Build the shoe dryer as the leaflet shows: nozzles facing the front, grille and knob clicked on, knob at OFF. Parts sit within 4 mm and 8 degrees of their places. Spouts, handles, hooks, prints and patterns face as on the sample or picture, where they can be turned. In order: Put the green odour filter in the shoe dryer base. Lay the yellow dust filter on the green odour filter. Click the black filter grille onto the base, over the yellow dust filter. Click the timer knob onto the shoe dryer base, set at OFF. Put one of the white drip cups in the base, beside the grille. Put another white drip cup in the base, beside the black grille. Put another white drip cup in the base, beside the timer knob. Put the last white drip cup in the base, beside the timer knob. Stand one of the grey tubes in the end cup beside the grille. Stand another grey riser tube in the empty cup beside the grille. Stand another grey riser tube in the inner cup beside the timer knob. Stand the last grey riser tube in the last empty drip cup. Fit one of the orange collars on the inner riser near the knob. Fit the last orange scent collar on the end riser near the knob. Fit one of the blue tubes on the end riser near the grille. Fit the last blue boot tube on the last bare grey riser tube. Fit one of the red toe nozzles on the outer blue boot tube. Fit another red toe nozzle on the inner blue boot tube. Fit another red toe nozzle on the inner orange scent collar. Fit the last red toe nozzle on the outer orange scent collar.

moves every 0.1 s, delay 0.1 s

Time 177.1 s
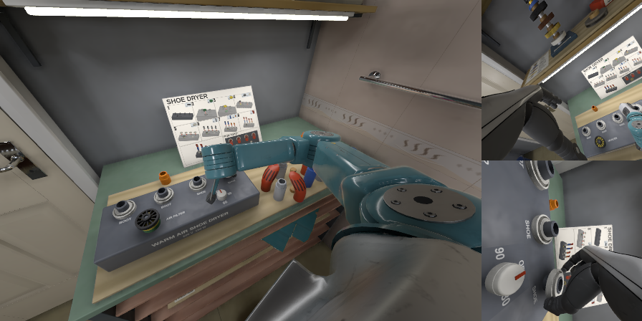C540 R488595353541579545427500568035t515511624i516579625m506545564e554564340 L461485302500600500567500426096t515512623i521394624m504394625e449479233

R500507500
R500505500
hold
hold
R500501500i500494500
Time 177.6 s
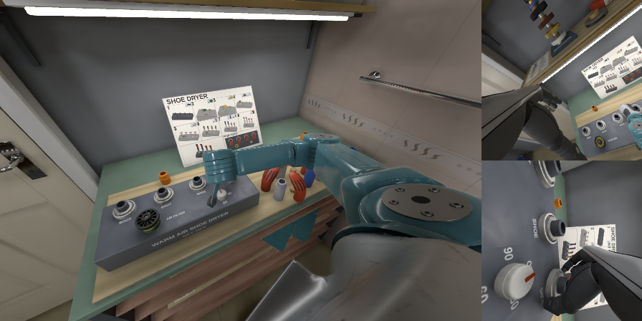C540 R488597353541579545427500568035t515511625i516579625m506545564e554564339 L461485302500600500567500426096t515512623i521394624m504394625e449479233

Rt501503500i500497500
R500501500t500499500i500501500
R500500500
R500495500t500498500i500501500
R500489500t500497500i500502500
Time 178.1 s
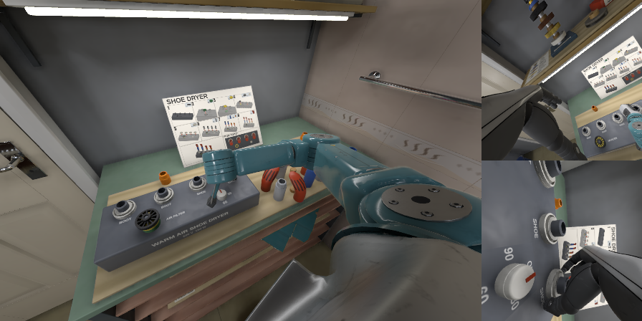C540 R488597353541579544427500568037t515510624i515580625m506545564e554565339 L461485302500600500567500426096t515512623i521394624m504394625e449479233

R501483501497499502500t500496500i500504500
R503480502494499504500t500491500i500511500m500499505
R505483504491498506500t500492500i500511500m500500506
R506487505488497508500m500500506
R507489505486496510500m500500506
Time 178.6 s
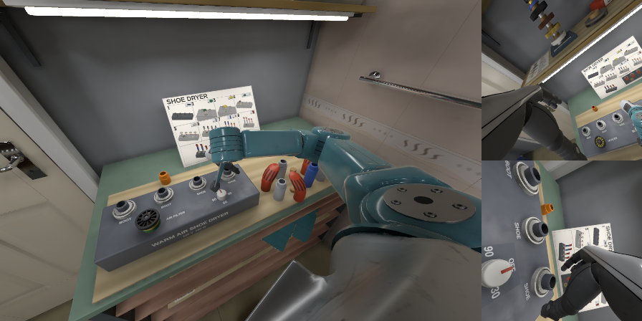C540 R489589354534586537425502566051t515502625i515591626m506544569e558560340 L461485302500600500567500426096t515512623i521394624m504394625e449479233

R507490504486496510500
R507491504487496510500e531485494
R506492505487496511500
R506492505488496511500m500500501
R506493504489496510500
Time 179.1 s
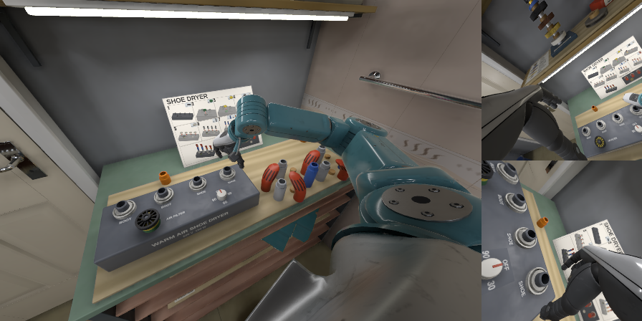C540 R492585355515598515420503559053t515500624i515593625m506544574e574554337 L461485302500600500567500426096t515512623i521394624m504394625e449479233

R505494504491497508500
R504495503492497507500
R503497503494498505500
R502498502496499504500
R501499501
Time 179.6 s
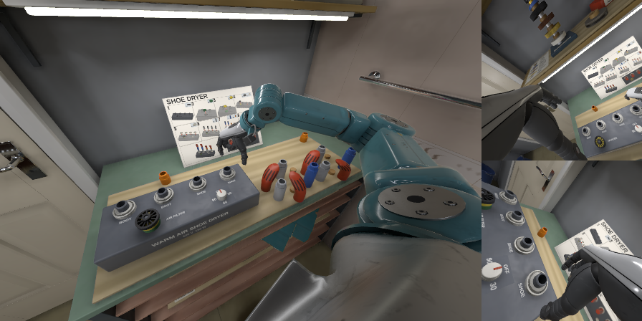C540 R494582356501600501416500555053t515500624i515593625m506544574e584549333 L461485302500600500567500426096t515512623i521394624m504394625e449479233

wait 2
Ri500501500m500500501
Rt500497500i501504500m500501511
Rt500493500i504508500m498512533
Rt500490499i505508500m498541547
Rt501491498i505507499m498554539
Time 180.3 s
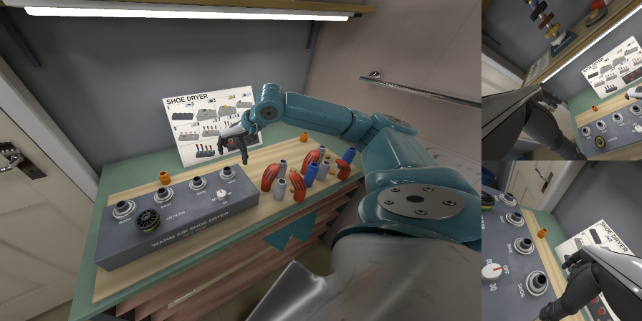C540 R494582356500600500416500555059t515497625i516597625m506544587e585549333 L461485302500600500567500426096t515512623i521394624m504394625e449479233

Ri503505499m500546519
Rm501525503
Rm500514499
Rt500499500
hold
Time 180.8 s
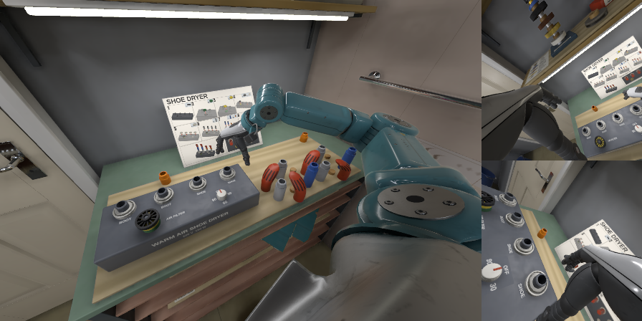C540 R494582356500600500416500555096t515488623i521606624m504601626e585549333 L461485302500600500567500426096t515512623i521394624m504394625e449479233

hold
hold
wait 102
R500498500 L500498500
R501491500e499497499 L501491499e503493499
R501482499e498493498 L502483498e504484497
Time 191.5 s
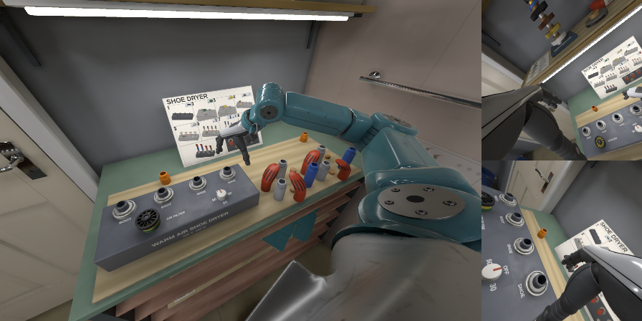C540 R494581356500600500416500555096t515487623i521606624m504606625e585549333 L461484302500600500567500426096t515512623i521394624m504394625e449479233

R501476499e497489497 L502476498e507479497
R500474499e496487498 L501474499e511479498
R500475501500500500500e496487498 L500474501e513480499
R500479501e496488498 L499478502e509481499
R499484501e497490497 L498484502e500481498
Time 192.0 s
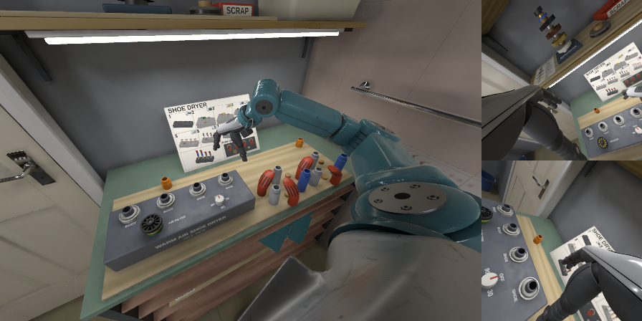C540 R491580360500600500416499555096t515487623i521606624m504606625e579555335 L459483305500600500567500426096t515512623i521394624m504394625e452480235

R499492500e497495497 L498492502e494487499
R499499500e498501499 Le496495500
hold
hold
hold
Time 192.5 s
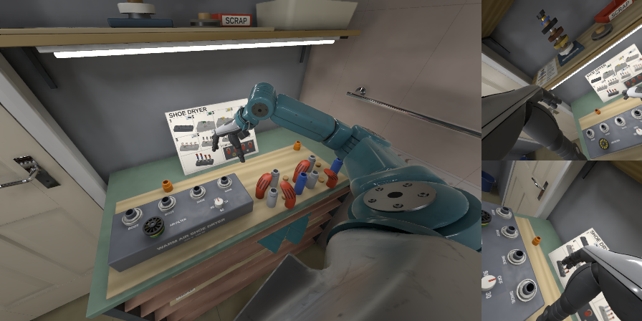C540 R490582361500600500416500555096t515487623i521606624m504606625e578558335 L457485307500600500567500426096t515512623i521394624m504394625e450481236

hold
L500500500
hold
hold
hold
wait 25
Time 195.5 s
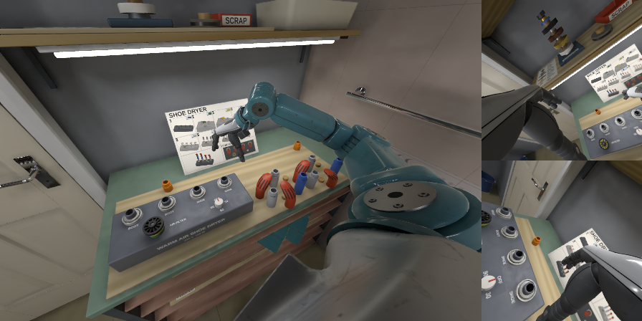C540 R490582361500600501416500555096t515487623i521606624m504606625e578558335 L457485307500600500567500426096t515512623i521394624m504394625e450481236

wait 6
R502501500t500503501m500499500
R508504502t500512502i500494501m500493500
R515508504t500517501i500489501m500488500
R525514506499501500500i500488500m500488500
R533519508499502500500t500509500i500488500m500488500
R540521510500503500500i500495500m500495500
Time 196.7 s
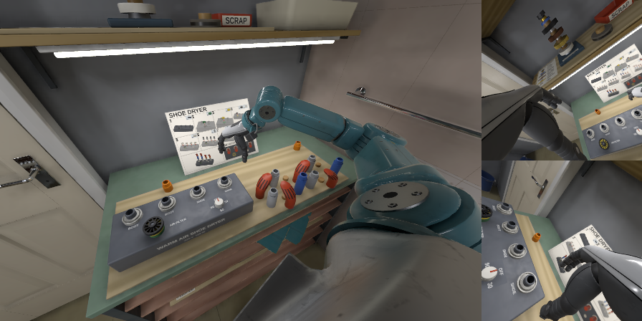C540 R496585362500600500417500555078t516503624i521595625m504596625e585554332 L457485307500600500567500426096t515512623i521394624m504394625e450481236

R543523511i500495500m500495500
R545525511500502500500t500504500i500498500m500500501
R545525511500503500500t500508500i500496500m500499500
R543523511500503500500t499500500i500499500
R540521511500502500500t500498500m500497500
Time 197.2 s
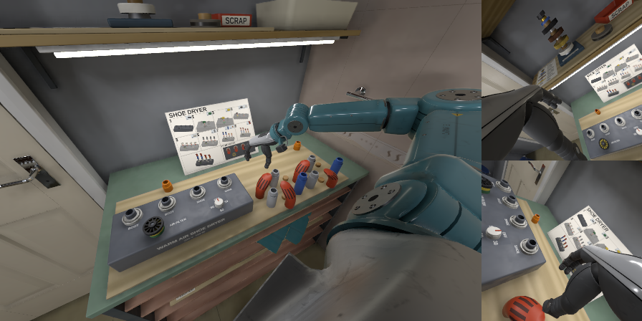C540 R519598368500600500419500559064t515509625i521587625m504590626e600530321 L457485307500600500567500426096t515512623i521394624m504394625e450481236

R533518509500502500500m500498500
R527514507
R519510505500501500500t500499500
R513507503
R507504502
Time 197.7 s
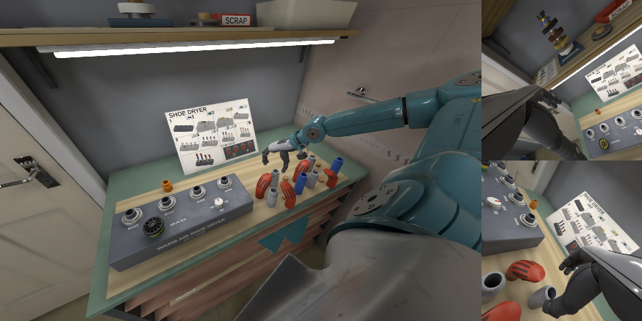C540 R536607372500600500421500561065t515507625i521587625m504587625e601522317 L457485307500600500567500426096t515512623i521394624m504394625e450481236

hold
hold
hold
R500509500t500504500i500495500m500495500
R501518500
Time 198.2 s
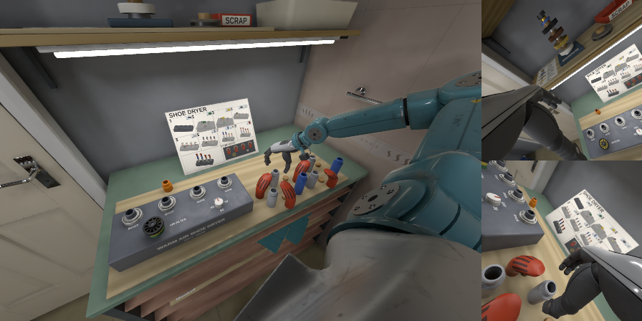C540 R537609373500600500421500561064t515508625i521586625m504586625e602523318 L457485307500600500567500426096t515512623i521394624m504394625e450481236

R501525500t500504500i500495500m500495500
R501526500t500504500i500495500m500495500
R500521500t500504500i500495500m500495500
R500513500t500504500i500495500m500495500
R500506500t500504500i500495500m500495500
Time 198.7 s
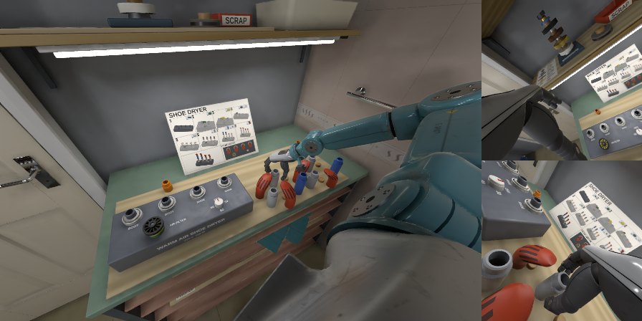C540 R538621373500600500421500561049t515514625i521578625m504578625e600530320 L457485307500600500567500426096t515512623i521394624m504394625e450481236

R501502500t500504500i500495500m500495500
R500501500t500504500i500495500m500495500
Rt500504500i500495500m500495500
R500500500t500505500i500495500m500495500
Rt500505500i500495500m500495500
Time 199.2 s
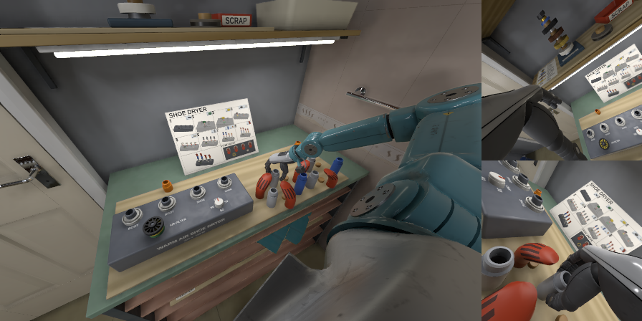C540 R538621373500600500421500562038t516519625i521571625m504571625e600531321 L457485307500600500567500426096t515512623i521394624m504394625e450481236

Rt500505500i500499500m500495500
Rt499500500i500501500m500495500
Rt500502500i500498500m500499500
Rt500507499i500494499m500498499
Rt501513497i500492498m500497498
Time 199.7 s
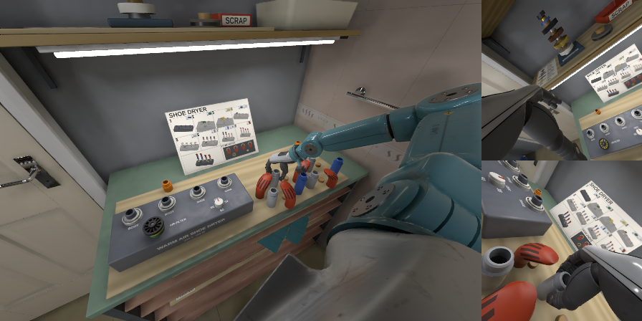C540 R538621373500600500421500562033t515520625i521570626m504567626e600530321 L457485307500600500567500426096t515512623i521394624m504394625e450481236

Rt501511498
R500499500t501512498i499493499m500496499
R500491500i499492499
R500481500
R500469500500497500500i500491498
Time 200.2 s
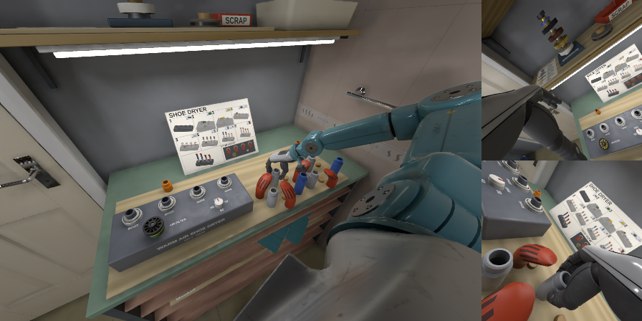C540 R538619373500600500421500562031t515522625i521569626m504567626e600529320 L457485307500600500567500426096t515512623i521394624m504394625e450481236

R499459500500494500500t501512498
R499448500500490500500t501513497
R498441499500487500500
R491439496499485500500t501515497i499491498m500495499
R480444492499484500500i499490497m500495498
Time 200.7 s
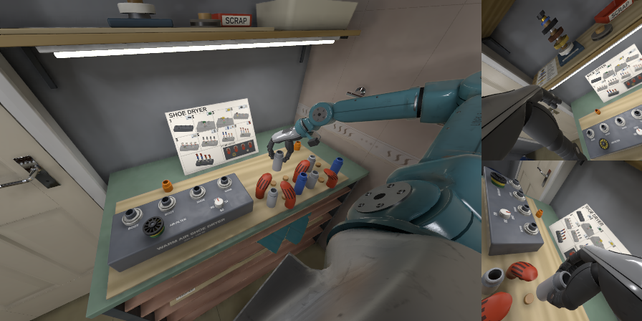C540 R537593373500600500412500548031t515522625i521569626m504567626e604521314 L457485307500600500567500426096t515512623i521394624m504394625e450481236

R464460486500484500500
R450478480500484500500
R443493476499484500500
R442501476499486500500
R442504477500488501500e459574535
